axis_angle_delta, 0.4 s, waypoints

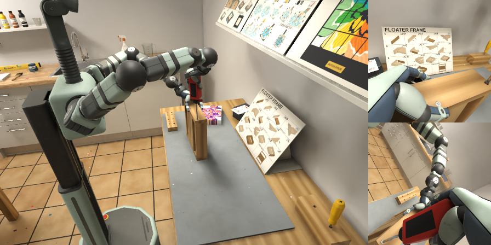R 525 -144 420, 1 16 -99, -11 98 16, 25, tips -17 18 96, 17 51 103, 6 61 104, -12 60 102. L 568 -38 249, -16 -77 -62, -99 11 11, 50, tips 13 -7 105, 17 -71 105, 3 -69 105, -11 -68 102. Base. Camera 224 -1018 816, 24 82 -53, 95 -32 -7

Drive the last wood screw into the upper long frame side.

right position: 0.1 -0.2 -1.8; rotation: -0.28 0.92 -0.26 1.5; gripper: 1.0; thumb: 3.3 4.7 -2.1; index: 0.0 -2.0 -1.0; middle: -0.2 -1.6 -0.6; ring: 0.2 -0.9 -0.2
left position: 0.1 -0.1 0.1; rotation: -0.85 -0.29 0.43 0.6; gripper: 3.6; thumb: 0.3 -4.0 -1.1; index: 0.0 2.6 -0.5; middle: 0.2 1.2 -0.3; ring: 0.0 0.1 0.0
base: 0.0 0.0 0.0
